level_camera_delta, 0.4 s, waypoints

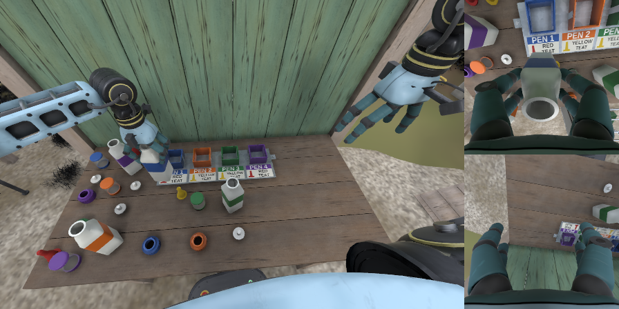R 312 275 291, 0 100 0, -97 0 -24, 112, tips 19 -66 131, 19 66 131, -19 66 131, -19 -66 131. L -241 421 324, 0 100 -1, 100 0 -3, 49, tips 19 32 130, 19 -34 131, -19 -34 131, -19 32 131. Base. Camera 614, 0 79 61, 100 0 0

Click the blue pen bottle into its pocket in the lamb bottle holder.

R501500500500500500500 L503506603501487501485t500478494i500536487m500535487r500466487 B500500500
